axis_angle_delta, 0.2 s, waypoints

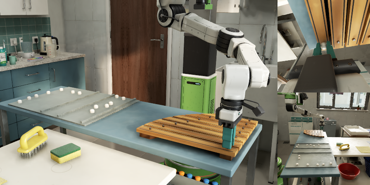R 767 443 52, 0 0 -100, -100 0 0, 21. Base. Camera 1677 675 470, -81 -52 -27, -54 84 0

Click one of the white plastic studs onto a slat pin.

position: 0.0 0.0 -0.4; gripper: 0.0
